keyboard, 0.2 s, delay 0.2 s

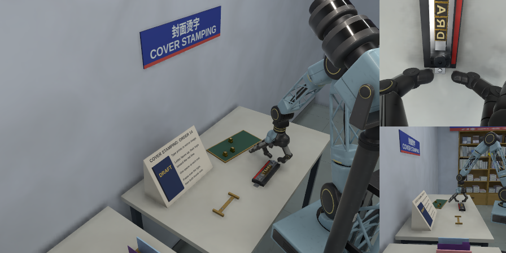R 423 1035 1308, -1 100 -1, -78 0 63, 30, tips 0 -28 158, 30 124 157, 0 25 160, -30 124 157. Base. Camera 1067, -1 53 85, 100 2 0

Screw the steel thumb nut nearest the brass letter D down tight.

> a4 s6 q16
